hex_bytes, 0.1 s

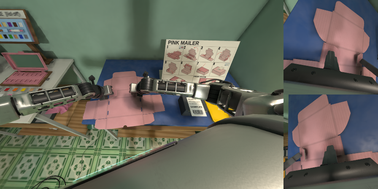R -44 505 381, -32 82 47, 94 31 11, 0. L -199 506 365, 22 82 53, 94 -32 10, 0. Base. Head -19 55. Camera 1313, 0 82 57, 100 0 0

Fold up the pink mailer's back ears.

8588DE7B275A7E578BFF98597287A28B3807864FFB800800800800800
